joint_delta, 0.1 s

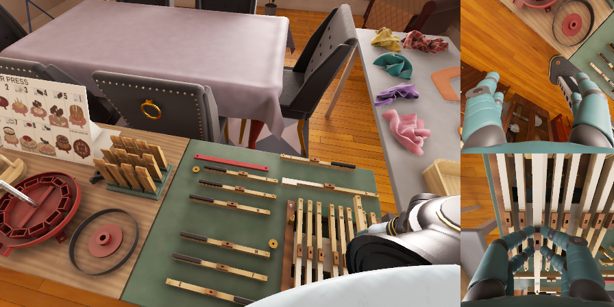R joints 54 124 -120 137 51 -37 -27, 115 -420 117, 0 0 -100, 58 81 0, 6, tips 19 -11 131, 19 12 131, -19 12 131, -19 -11 131. L joints 114 98 -99 124 -85 104 -64, 338 407 371, 0 0 -100, 0 -100 0, 112, tips 19 66 131, 19 -66 131, -19 -66 131, -19 66 131. Torso joints 836. Base. Camera 118 -30 729, 56 -25 -79, -41 -91 0

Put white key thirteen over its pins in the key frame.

R513491450493450514549494t500506498i500492497m500490496r500508497 B500500500
